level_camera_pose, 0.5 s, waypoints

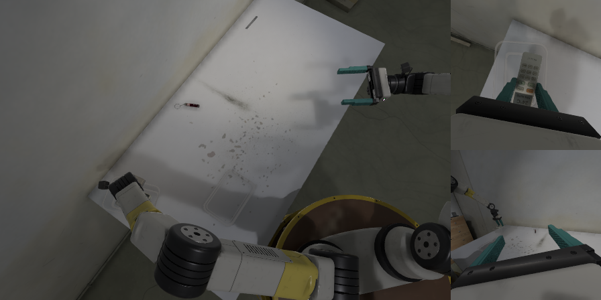R 420 806 524, -100 7 0, -1 -8 100, 110. L -347 998 174, -25 96 11, 41 0 91, 47. Camera 1071, 0 94 33, 100 0 0
R605701381400507500499492600110 L413750294475596511541500591047

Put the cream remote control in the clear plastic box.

L414760294475596511540500592062
